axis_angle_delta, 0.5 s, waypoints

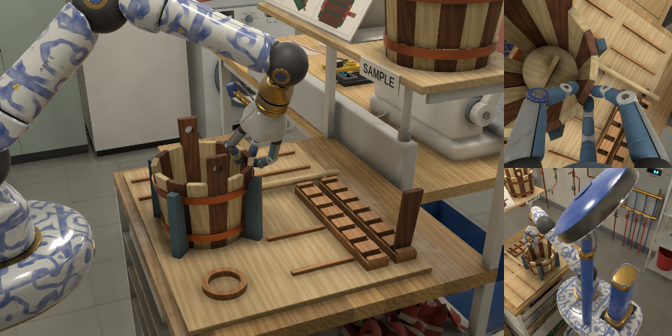R 554 3 1045, -9 48 -87, 99 1 -10, 17, tips 0 -25 147, 11 7 146, -10 7 146. Base. Camera 171 -1031 1565, 31 84 -44, 93 -36 -2

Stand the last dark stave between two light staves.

position: 0.1 -0.2 1.1; rotation: -0.01 0.01 1.00 0.3; gripper: 3.4; thumb: 0.0 0.0 0.0; index: 1.0 0.5 0.1; middle: -1.1 0.6 0.0
base: 0.0 0.0 0.0
